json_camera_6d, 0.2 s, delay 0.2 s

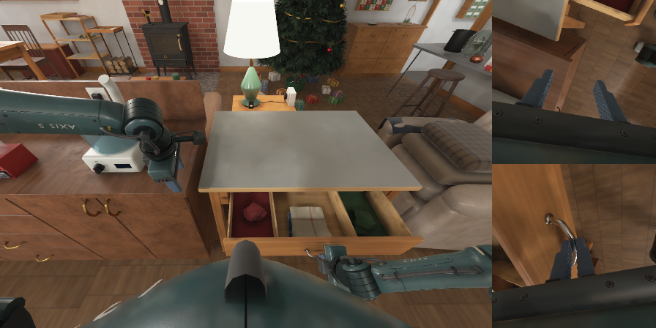R 256 317 599, 1 30 95, 1 95 -30, 9. L -188 35 499, -2 54 84, 10 84 -54, 62. Base. Head 0 45. Camera 1320, 0 -71 -71
{"right": {"position": [0.256, 0.317, 0.599], "rotation": [1.000, -0.011, -0.003, 0.009, 0.954, -0.298], "gripper": 0.009}, "left": {"position": [-0.188, 0.035, 0.499], "rotation": [0.994, -0.074, 0.077, 0.104, 0.837, -0.537], "gripper": 0.062}, "base": [0.000, 0.000, 0.000], "head": [-0.001, 0.786]}

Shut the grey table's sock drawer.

{"right": {"position": [0.257, 0.289, 0.628], "rotation": [1.000, -0.017, -0.007, 0.015, 0.971, -0.240], "gripper": 0.000}, "left": {"position": [-0.188, 0.035, 0.500], "rotation": [0.994, -0.074, 0.077, 0.104, 0.836, -0.539], "gripper": 0.062}, "base": [0.000, 0.000, 0.000], "head": [-0.001, 0.787]}
